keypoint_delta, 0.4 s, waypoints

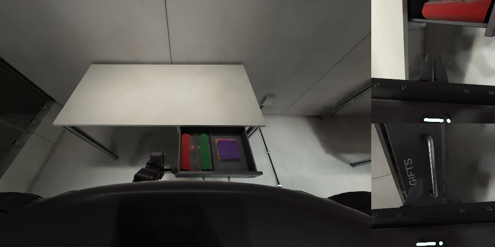R 200 831 34, 0 46 89, -1 89 -46, 38. L -112 648 204, 12 76 63, 0 64 -77, 3. Base. Head 0 58. Camera 1642, 0 85 53, 100 0 0

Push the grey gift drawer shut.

R494541574501497500501497502 L500500500500503497500497504 B500500500 E500500
